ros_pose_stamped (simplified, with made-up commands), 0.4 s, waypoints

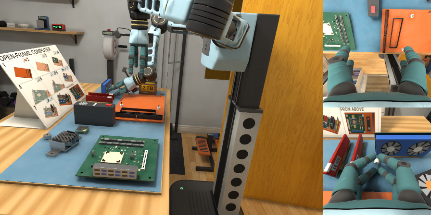R 569 -81 41, 87 2 -50, 2 -100 0, 3, tips 19 -10 131, 19 9 131, -19 9 131, -19 -9 131. L 394 251 242, 0 0 -100, 0 -100 0, 112, tips 19 66 131, 19 -66 131, -19 -66 131, -19 66 131. Base. Camera 293 1067 396, 1 -94 -35, -100 -3 6
right_pose: {position: {x: 0.5688, y: -0.0806, z: 0.0410}, orientation: {x: -0.865, y: -0.007, z: -0.501, w: 0.007}}
right_gripper: {position: 0.0026}
right_thumb: {thumb_x: 0.0188, thumb_y: -0.0097, thumb_z: 0.1310}
right_index: {index_x: 0.0186, index_y: 0.0090, index_z: 0.1306}
right_middle: {middle_x: -0.0186, middle_y: 0.0091, middle_z: 0.1308}
right_ring: {ring_x: -0.0186, ring_y: -0.0091, ring_z: 0.1306}
left_pose: {position: {x: 0.3943, y: 0.2506, z: 0.2423}, orientation: {x: 1.000, y: 0.000, z: -0.001, w: 0.001}}
left_gripper: {position: 0.1117}
left_thumb: {thumb_x: 0.0186, thumb_y: 0.0661, thumb_z: 0.1310}
left_index: {index_x: 0.0186, index_y: -0.0661, index_z: 0.1310}
left_middle: {middle_x: -0.0186, middle_y: -0.0661, middle_z: 0.1310}
left_ring: {ring_x: -0.0186, ring_y: 0.0661, ring_z: 0.1310}
base: {forward: 0.0000, left: 0.0000, turn_left: 0.000}

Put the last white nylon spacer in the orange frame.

right_pose: {position: {x: 0.5694, y: -0.0816, z: 0.0383}, orientation: {x: -0.866, y: -0.004, z: -0.500, w: 0.003}}
right_gripper: {position: 0.0030}
right_thumb: {thumb_x: 0.0188, thumb_y: -0.0099, thumb_z: 0.1310}
right_index: {index_x: 0.0186, index_y: 0.0093, index_z: 0.1306}
right_middle: {middle_x: -0.0186, middle_y: 0.0092, middle_z: 0.1307}
right_ring: {ring_x: -0.0186, ring_y: -0.0092, ring_z: 0.1305}
left_pose: {position: {x: 0.3944, y: 0.2495, z: 0.2428}, orientation: {x: 1.000, y: 0.000, z: -0.001, w: 0.000}}
base: {forward: 0.0000, left: 0.0002, turn_left: 0.000}
